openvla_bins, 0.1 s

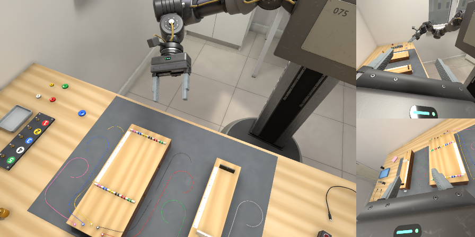R -23 -62 677, -3 98 -17, -93 4 35, 80. L 452 68 458, -83 -44 35, 54 -43 72, 110. Camera 1536, 4 -57 -82

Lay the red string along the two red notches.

133 139 126 136 131 134 167 128 128 128 128 128 128 255
